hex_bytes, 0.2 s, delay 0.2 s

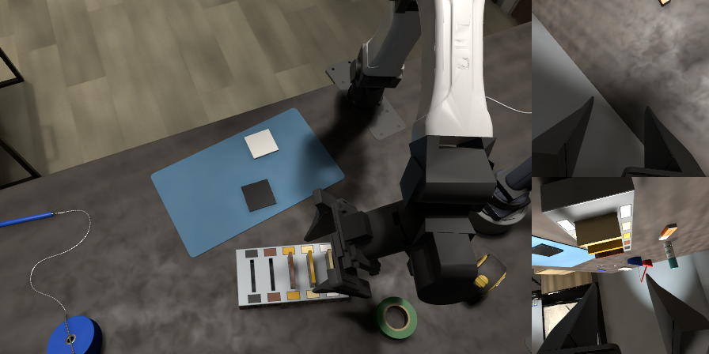R 72 599 168, -82 57 -11, 11 -2 -99, 72. L 194 560 -137, -50 86 -10, 52 38 77, 75. Camera 714, 0 89 45, 100 0 0

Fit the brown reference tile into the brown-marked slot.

8927C190182F8388070A4800800800800800800000
